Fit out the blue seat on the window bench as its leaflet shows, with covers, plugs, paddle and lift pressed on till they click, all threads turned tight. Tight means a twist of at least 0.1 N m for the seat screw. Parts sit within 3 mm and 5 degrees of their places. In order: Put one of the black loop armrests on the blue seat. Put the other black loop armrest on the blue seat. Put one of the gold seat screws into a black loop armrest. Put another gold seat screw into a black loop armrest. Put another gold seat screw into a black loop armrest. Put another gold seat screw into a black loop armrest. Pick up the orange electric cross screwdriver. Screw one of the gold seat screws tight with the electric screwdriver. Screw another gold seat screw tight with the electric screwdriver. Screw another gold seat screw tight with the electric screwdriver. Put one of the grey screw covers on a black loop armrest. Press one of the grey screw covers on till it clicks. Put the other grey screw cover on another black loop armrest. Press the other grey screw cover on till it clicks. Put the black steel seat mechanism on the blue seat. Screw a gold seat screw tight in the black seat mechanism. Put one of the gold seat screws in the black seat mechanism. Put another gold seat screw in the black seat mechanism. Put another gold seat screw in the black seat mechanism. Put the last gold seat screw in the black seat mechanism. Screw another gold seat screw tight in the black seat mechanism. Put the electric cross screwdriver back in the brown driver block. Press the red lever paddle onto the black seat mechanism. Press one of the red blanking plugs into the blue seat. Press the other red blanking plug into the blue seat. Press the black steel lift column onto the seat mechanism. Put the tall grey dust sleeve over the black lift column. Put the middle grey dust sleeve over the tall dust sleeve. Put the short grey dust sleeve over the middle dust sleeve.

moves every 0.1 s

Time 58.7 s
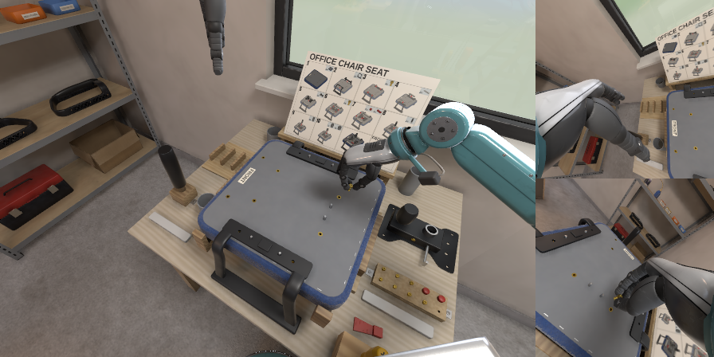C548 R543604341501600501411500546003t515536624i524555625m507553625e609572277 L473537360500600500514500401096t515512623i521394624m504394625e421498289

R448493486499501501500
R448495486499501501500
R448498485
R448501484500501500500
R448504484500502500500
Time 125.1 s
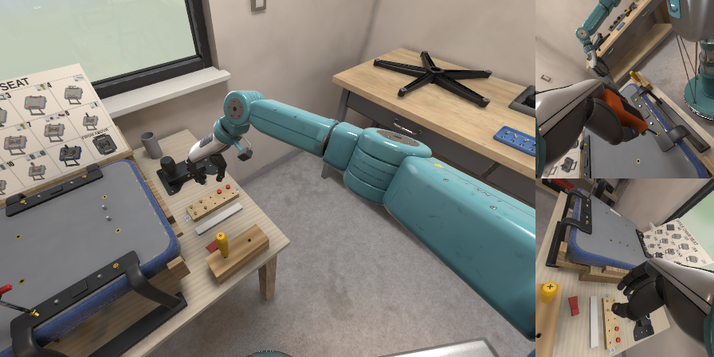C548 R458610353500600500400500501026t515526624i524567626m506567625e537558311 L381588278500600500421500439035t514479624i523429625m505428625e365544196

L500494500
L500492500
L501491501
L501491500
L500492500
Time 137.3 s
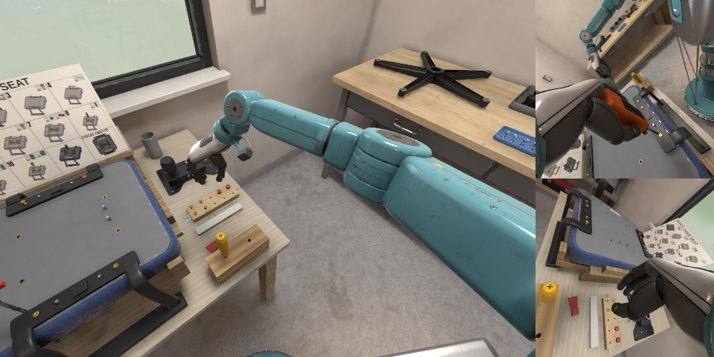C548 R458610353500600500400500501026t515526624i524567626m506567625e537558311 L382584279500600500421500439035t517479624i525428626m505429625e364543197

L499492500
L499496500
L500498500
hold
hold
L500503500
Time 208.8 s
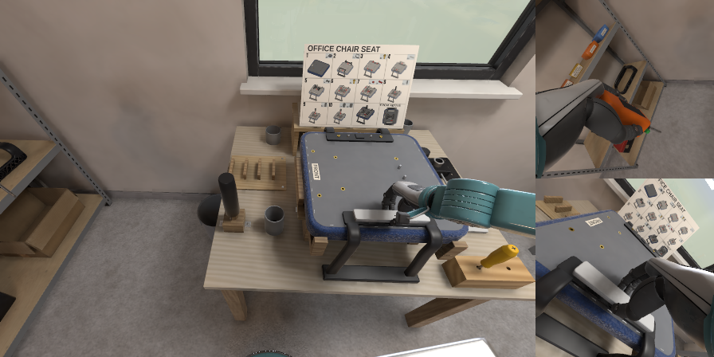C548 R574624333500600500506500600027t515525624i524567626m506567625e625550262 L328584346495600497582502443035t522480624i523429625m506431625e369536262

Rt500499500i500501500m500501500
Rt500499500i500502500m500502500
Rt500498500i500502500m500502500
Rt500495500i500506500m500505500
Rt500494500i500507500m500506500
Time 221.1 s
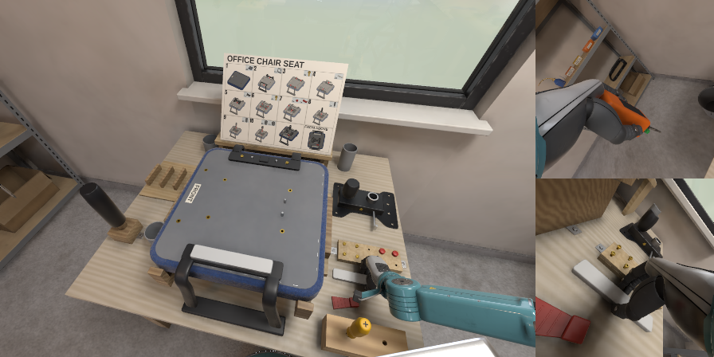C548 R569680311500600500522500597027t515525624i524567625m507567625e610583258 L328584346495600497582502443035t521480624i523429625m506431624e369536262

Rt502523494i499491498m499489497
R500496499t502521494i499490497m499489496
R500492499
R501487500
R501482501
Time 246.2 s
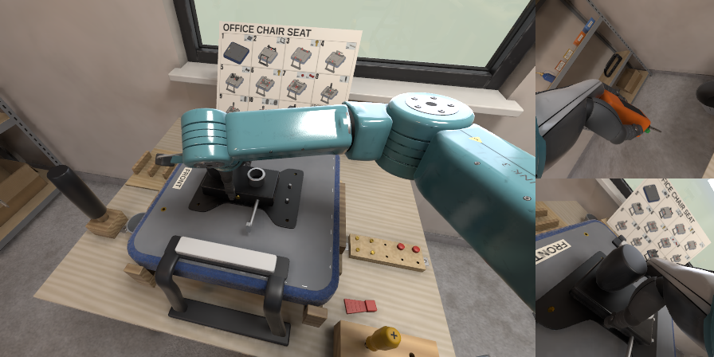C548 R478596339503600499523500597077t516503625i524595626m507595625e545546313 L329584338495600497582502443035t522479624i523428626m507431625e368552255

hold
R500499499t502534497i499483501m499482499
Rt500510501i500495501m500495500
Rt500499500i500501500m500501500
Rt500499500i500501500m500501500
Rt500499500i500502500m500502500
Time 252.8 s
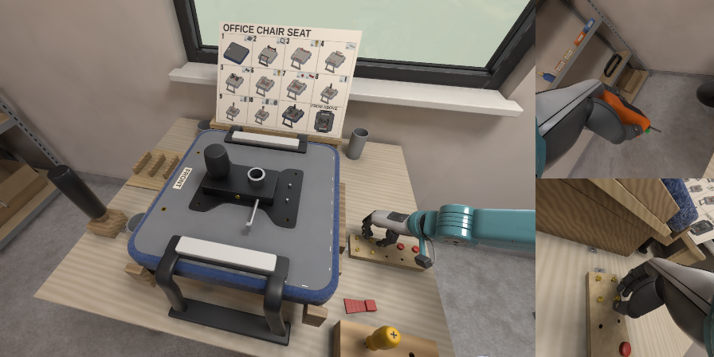C548 R570648328500600500440500580017t515531624i524563625m507563625e621550271 L329584338495600497582502443035t522479624i523428626m507431625e368552256

R500506500
R500504500
hold
hold
hold
Rt500505500i500496500m500495500
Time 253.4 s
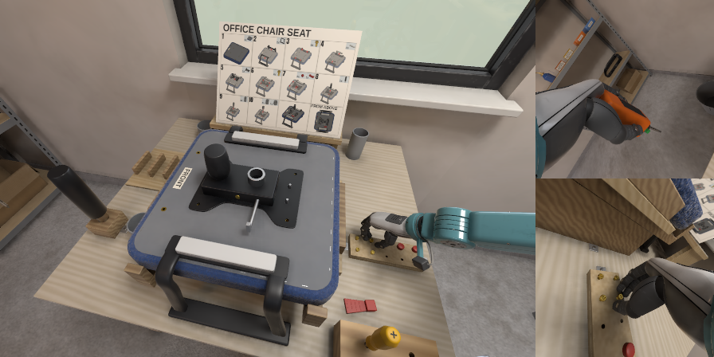C548 R570650328500600500439500580017t515531624i524563625m507563625e620552271 L329584338495600497582502443035t522479624i523428626m507431625e368552256

hold
Rt500505500i500496500m500495500
Rt500505500i500496500m500495500
Rt500505500i500496500m500495500
Rt500505500i500496500m500495500
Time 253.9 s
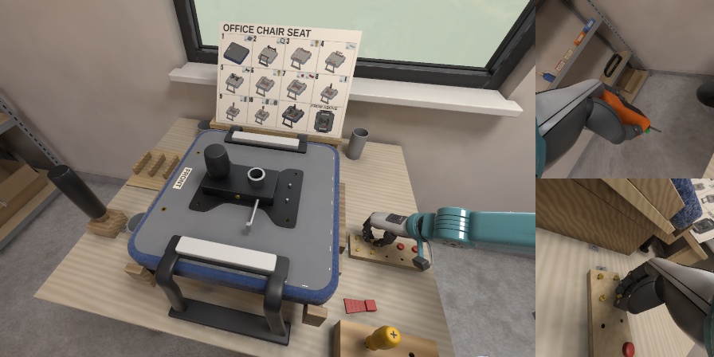C548 R570650328500600500440500580004t515536625i524557625m507554626e620552271 L329584338495600497582502443035t522479624i523428626m507431625e368552256

Rt500502499i499500500m499499499
Rt501504498i499500499m499499499
Rm500500499
Rt501505499i500497500m500498500
Ri500496500
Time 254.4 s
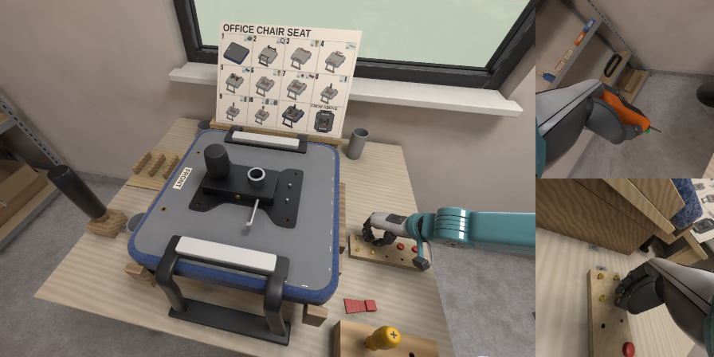C548 R570650328500600500440500580003t515538624i524557626m506554625e620552271 L329584338495600497582502443035t522479624i523428626m507431625e368552256

hold
hold
hold
hold
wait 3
R500499500
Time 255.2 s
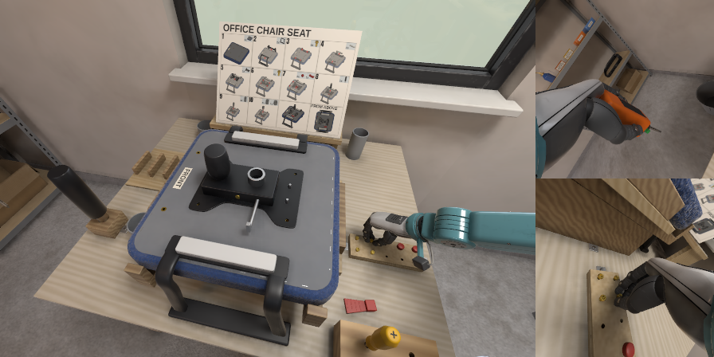C548 R570650328500600500440500580002t515538625i524557626m506553626e620552271 L329584338495600497582502443035t522479624i523428626m507431625e368552256

R500497500t499504499
R500493500
R500489500
R499480500
R498469499
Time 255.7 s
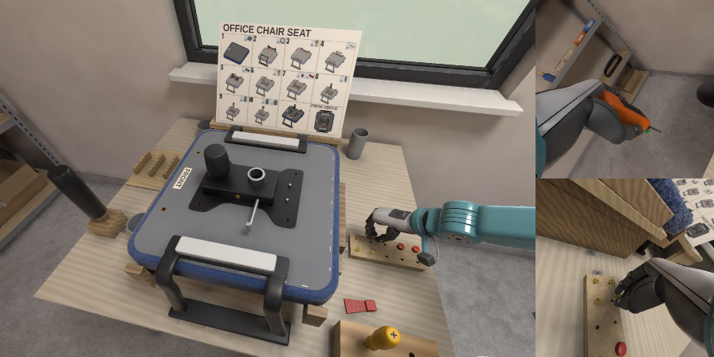C548 R570643328500600500440500580002t514538624i524557626m506553626e622549270 L329584338495600497582502443035t522479624i523428626m507431625e368552256

R494459497500498500500
R488453494500497500500
R483450493500496500500
R480450493500496500500
R478451493500496500500
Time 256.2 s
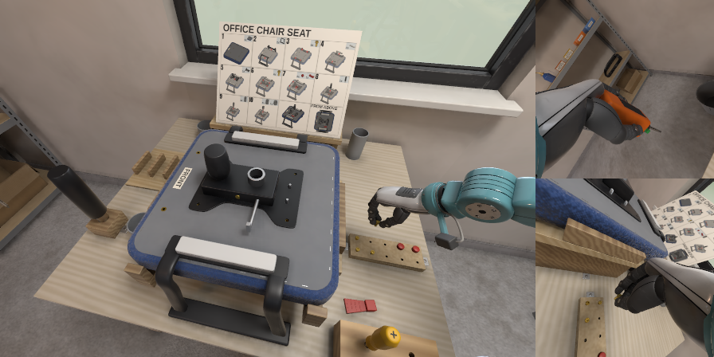C548 R562617325500600501435500576002t514538624i524557626m506553626e626541262 L329584338495600497582502443035t522479624i523428626m507431625e368552256

R475452492499496500500
R472454492499496500500t501503499
R469456492500497500500
R465459492500497500500
R461462492500496500500e490487527
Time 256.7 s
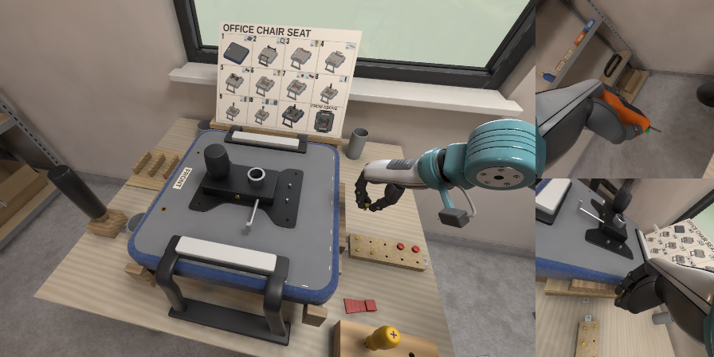C548 R546594321501600500430500572002t514538624i524556626m506553626e625537265 L329584338495600497582502443035t522479624i523428626m507431625e368552256

R458466492500496501500
R455470493500496500500
R452475493499496500500
R450479494499496500500
R448484495500496501500
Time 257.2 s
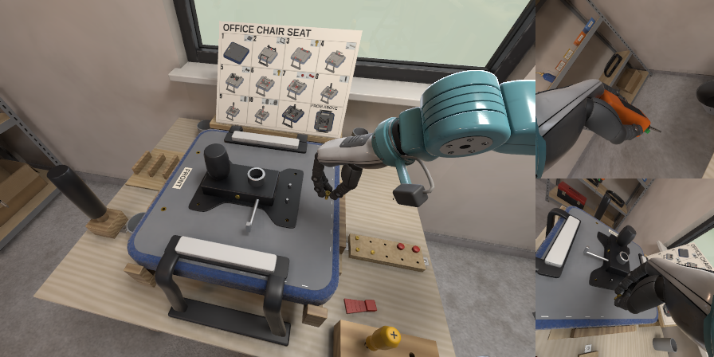C548 R521580318501600500425501566002t514538624i524556626m506553626e613529286 L329584338495600497582502443035t522479624i523428626m507431625e368552256

R447489496500496501500e455486541
R446494498500497501500e452488538
R446498500500497501500e448492534
R446502501500496501500e448496529
R446505503501496500500
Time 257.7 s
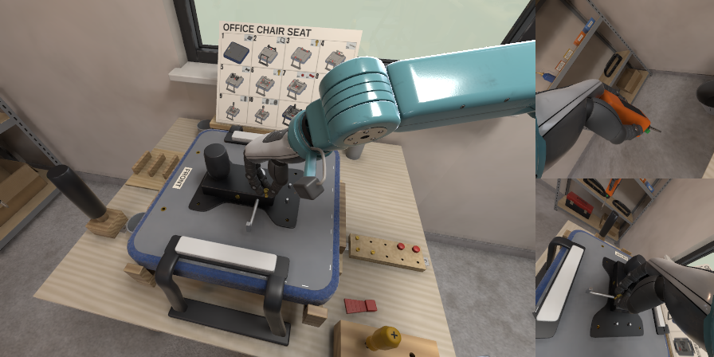C548 R492578318500600500421501561002t514538624i524556626m506553626e587524305 L329584338495600497582502443035t522479624i523428626m507431625e368552255

R446508505501496500500
R447512507500496501500
R449515512500496501500
R451517515501496501500e453510507
R457520516501497501500
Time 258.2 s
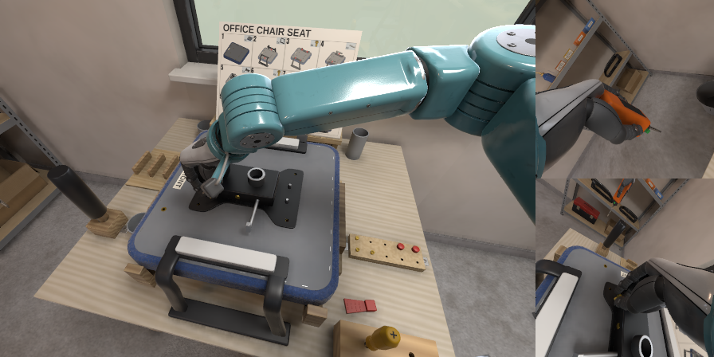C548 R465586323501600500417501556002t514538624i524556626m506553626e560528313 L329584338495600497582502443035t522479624i523428626m507431625e368552256

R466523516501497501500
R479524512
R492519507
R500511502
R502505501
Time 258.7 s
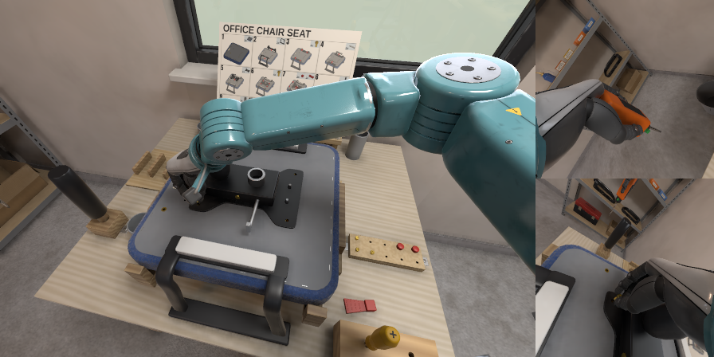C548 R457595327500600500416500554002t514538624i524556626m506553626e550535314 L329584338495600497582502443035t522479624i523428626m507431625e368552256

hold
hold
hold
R500503500
R500506500
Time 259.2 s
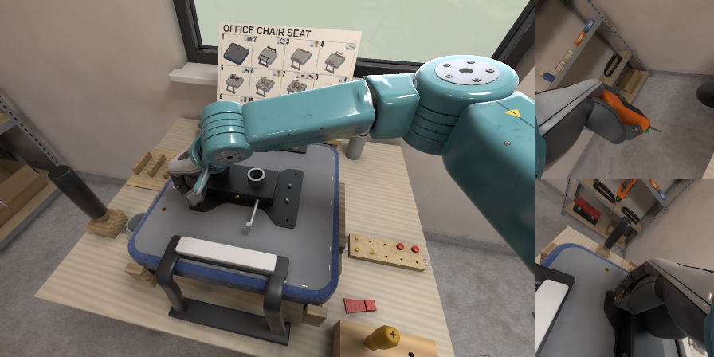C548 R457596328500600500416500554002t514538624i524556626m506553626e550536314 L329584338495600497582502443035t522479624i523428626m507431625e368552256

hold
hold
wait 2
R501502501
R501504501
R501505500
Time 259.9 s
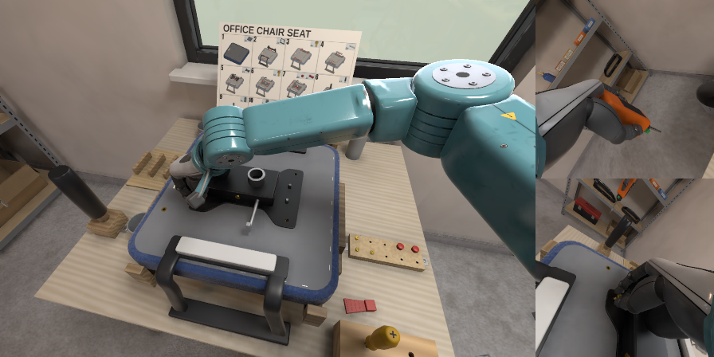C548 R457598328500600500416500554002t514538624i524556626m506553626e550537314 L329584338495600497582502443035t522479624i523428626m507431625e368552256

R500504500
R500503500
hold
hold
hold
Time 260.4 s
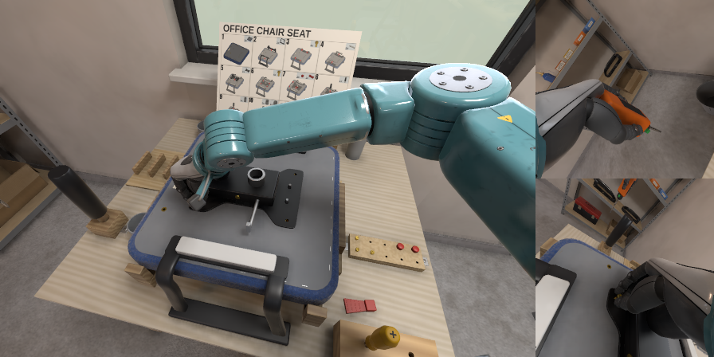C548 R457599328500600500416500554002t514538624i524556626m506553626e550538314 L329584338495600497582502443035t522479624i523428626m507431625e368552256

Rt501502500i499498500
Rt499500500i500499500m500499500
Rt500499500i500501500m500501500
Rt500498500i500502500m500502500
Rt500498500i500503500m500503500
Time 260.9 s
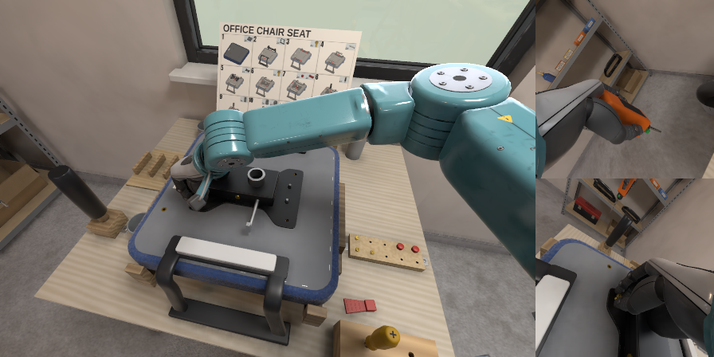C548 R457599328500600500416500554005t514536625i524558626m506554626e550538314 L329584338495600497582502443035t522479624i523428626m507431625e368552256

Rt500497500i500503500m500504500
Rt500492500i500507500m500510500
Rt501492500i500508500m500512500
Ri499506499m500509500
hold
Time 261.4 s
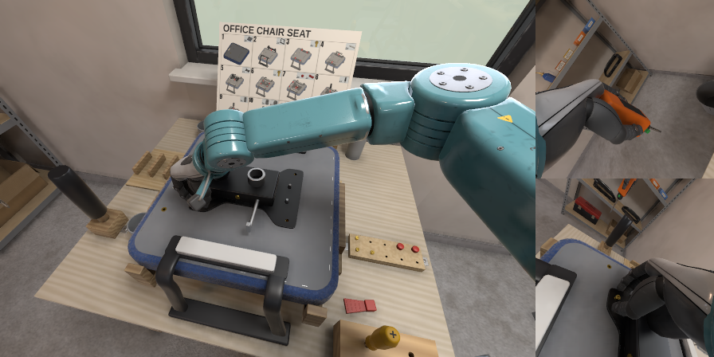C548 R457599328500600500416500554024t515527625i524567626m506567625e550538314 L329584338495600497582502443035t522479624i523428626m507431625e368552256

hold
hold
R500498500
R500495500
R500488500
R500480500
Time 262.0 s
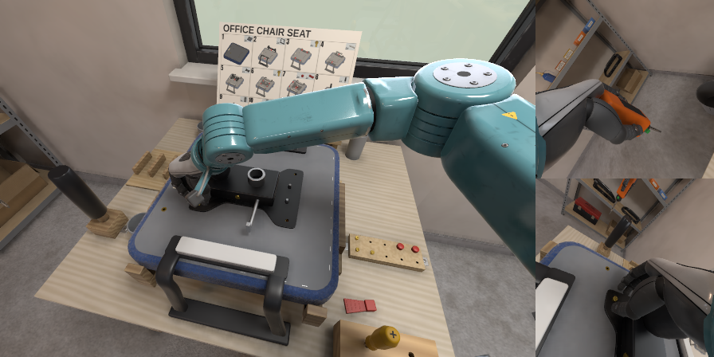C548 R457596328500600500416500554025t515527625i523567625m506567625e550537314 L329584338495600497582502443035t522479624i523428626m507431625e368552256

R508475496500499500500e509482500
R522474489500498500500
R536476483500497500500
R545481481500497500500
R549486482499496500500
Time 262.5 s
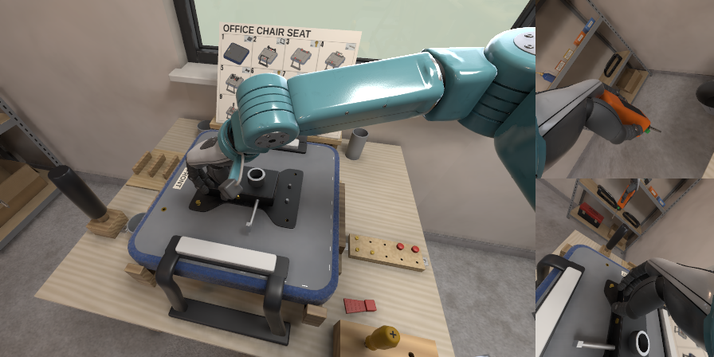C548 R473584321499600501414499551026t515527625i523567625m506568625e564529313 L329584338495600497582502443035t522479624i523428626m507431625e368552256

R551490484499496499500e552492488
R553492487499496499500e554492483
R554495490499496499500
R555498493499496500500
R555502496499496500500
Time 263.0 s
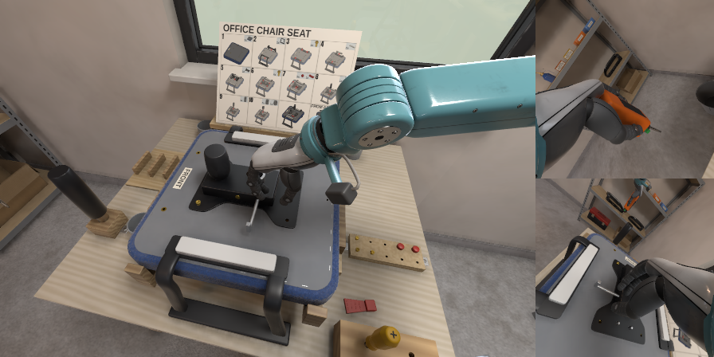C548 R500581315499600500410499544026t515527625i523567625m506568625e593527303 L329584338495600497582502443035t522479624i523428626m507431625e368552256

R555505498500496499500
R555508500500496499500
R554511502499496499500
R553514504499496499500
R552518506499496500500
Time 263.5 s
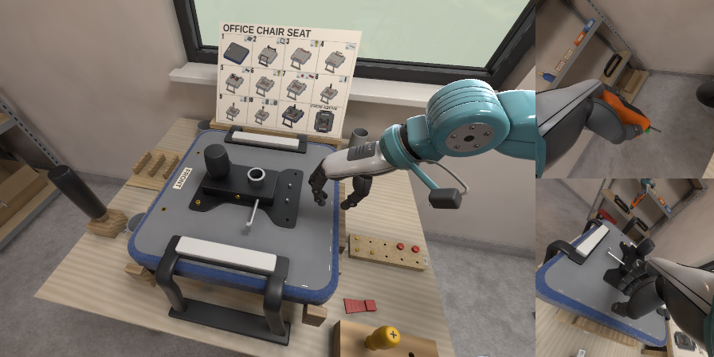C548 R529586316500600500407500538026t515527625i523567625m506568625e616533282 L329584338495600497582502443035t522479624i523428626m507431625e368552256

R551521507500496500500
R549524508500496499500
R546527508500496499500
R543532508500496499500
R541536508500496499500
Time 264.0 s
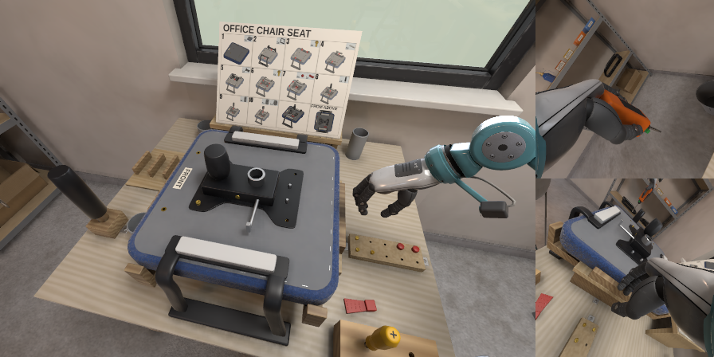C548 R553600320500600500405500531026t515527625i523567625m506568625e625538265 L329584338495600497582502443035t522479624i523428626m507431625e368552256

R537539507500496500500
R533543506500496500500
R527547504501496499500
R520550501501496499500e496508510
R513550498500497499500e493509516
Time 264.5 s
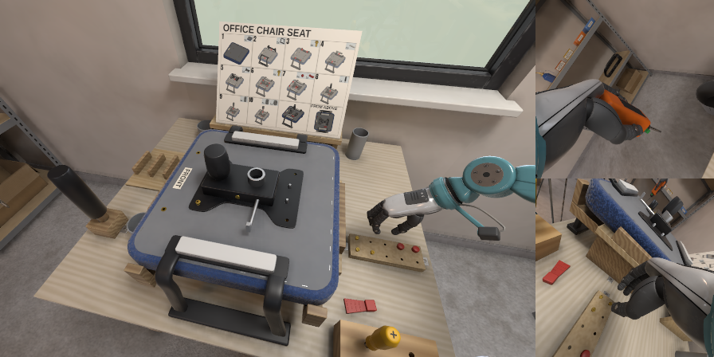C548 R567625321500600500403500524026t515527625i523567625m506568625e625542265 L329584338495600497582502443035t522479624i523428626m507431625e368552256

R508548498500497500500
R504541497
R502529498
R500516499
hold
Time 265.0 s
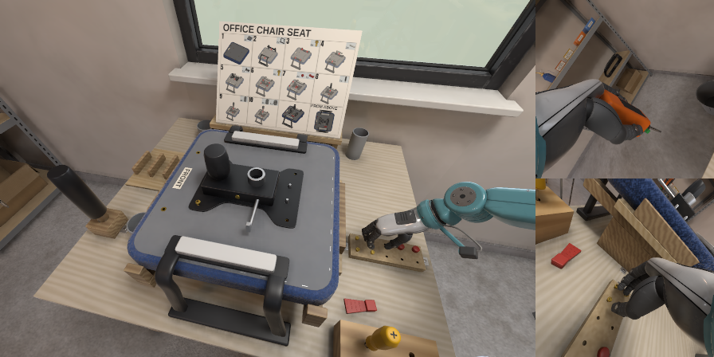C548 R569641320499600499403500522026t515527625i523567625m506568625e621547271 L329584338495600497582502443035t522479624i523428626m507431625e368552256

R500501500
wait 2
R499506499501500499500t500504500i500496500m500496500
R497512498t500505499i500499500m500498499
R498516498t500503500i500499500m500498500
R499516499t500502499m500499500
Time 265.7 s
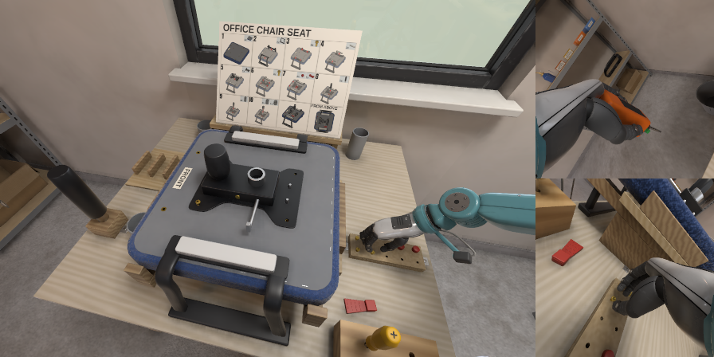C548 R568645320500600500403500522020t515531624i523566625m506565625e620549272 L329584338495600497582502443035t522479624i523428626m507431625e368552256

R500514500t500503499i500499500
R500510500t500500499i501500500
R500506500t500501500i500499500m500499500
R500504500t500501500
hold
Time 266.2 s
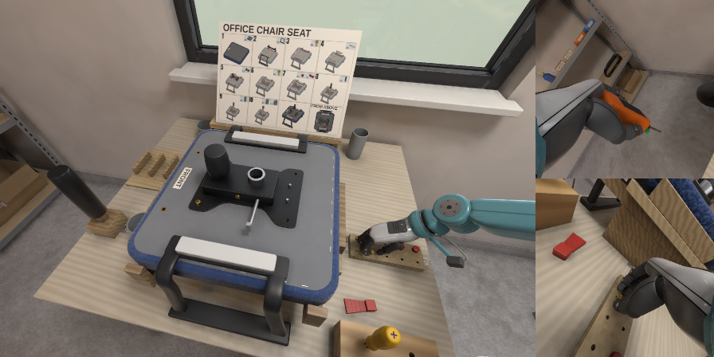C548 R568650320500600500402500522017t515533624i524565625m506564625e619552274 L329584338495600497582502443035t522479624i523428626m507431625e368552256

hold
Rt500497501i500499500
Ri500498500
hold
Rt500504500i500495500m500495500
hold
R500500499t500504500i500495500m500495500
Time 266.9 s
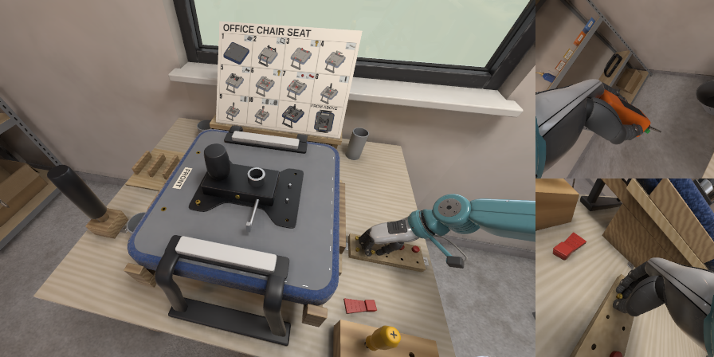C548 R568650320501600500403501522010t515534624i524559625m506559625e619552274 L329584338495600497582502443035t522479624i523428626m507431625e368552256

Rt500505500i500495500m500495500
R500500500t500504500i500495500m500495500
Rt500505500i500495500m500495500
Rt500502499i500499499m500499499
Rt500503499i499499499m500499499
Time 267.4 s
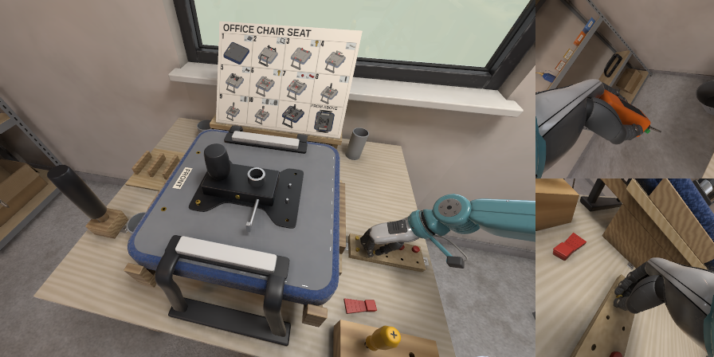C548 R568649320501600500403500522004t515536625i524555625m506555626e619552274 L329584338495600497582502443035t522479624i523428626m507431625e368552256

hold
Rt500503499
hold
hold
R500499500
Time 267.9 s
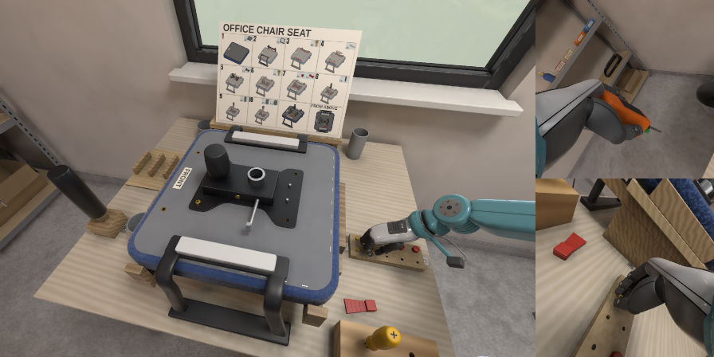C548 R568650320501600500403500522004t515537624i523556625m506555625e619552274 L329584338495600497582502443035t522479624i523428626m507431625e368552256

R500497500
R500493500
R500489500
R500481499
R498469498e508482491
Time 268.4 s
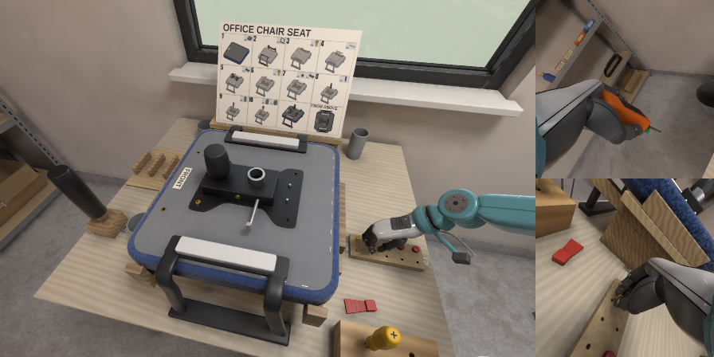C548 R568643320501600500403500522004t515537624i523556625m506555625e620549272 L329584338495600497582502443035t522479624i523428626m507431625e368552255

R494459496
R488451493
R484449491
R480448491
R477450492
